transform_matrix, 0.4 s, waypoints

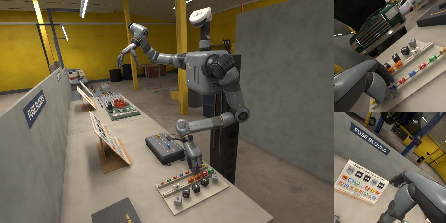R 505 -160 547, 0 0 -100, 100 0 0, 96, tips 17 -13 122, 29 106 123, 6 107 125, -18 107 121. L 289 337 44, -1 9 -100, 19 -98 -9, 20, tips 16 -28 124, 25 -64 125, 6 -64 125, -13 -41 66. Base. Camera 587 1027 626, -24 -91 -33, -96 28 -6
right matrix: 0.000 1.000 -0.001 0.505 1.000 0.000 0.000 -0.160 0.000 -0.001 -1.000 0.547; gripper: 0.096; thumb: 0.017 -0.013 0.122; index: 0.029 0.106 0.123; middle: 0.006 0.107 0.125; ring: -0.018 0.107 0.121
left matrix: 0.982 0.191 -0.010 0.289 0.191 -0.977 0.093 0.337 0.008 -0.093 -0.996 0.044; gripper: 0.020; thumb: 0.016 -0.028 0.124; index: 0.025 -0.064 0.125; middle: 0.006 -0.064 0.125; ring: -0.013 -0.041 0.066
base: 0.000 0.000 0.000

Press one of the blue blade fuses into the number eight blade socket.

right matrix: 0.000 1.000 0.000 0.505 1.000 0.000 0.000 -0.161 0.000 0.000 -1.000 0.547
left matrix: 0.982 0.190 -0.010 0.290 0.191 -0.977 0.094 0.337 0.008 -0.094 -0.996 0.042; gripper: 0.002; thumb: 0.017 -0.039 0.124; index: 0.024 -0.055 0.125; middle: 0.006 -0.056 0.124
